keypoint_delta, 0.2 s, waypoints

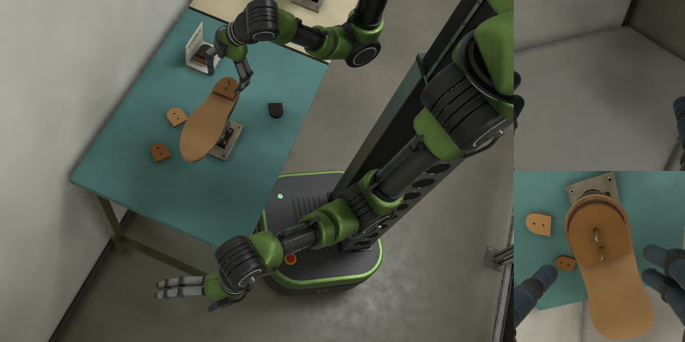R 32 1023 777, -6 98 -16, 84 -4 -54, 73, tips 0 -46 146, 12 45 147, -12 45 147. L -31 1075 209, -67 74 -10, 75 65 -12, 126, tips 0 75 145, 12 -74 147, -12 -74 147. Base. Camera 1293, 10 89 44, 99 -11 0

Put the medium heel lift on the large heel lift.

R488504535500502473449460417t500499500i500500500m500500500 L500499501501501499500502499 B500500501
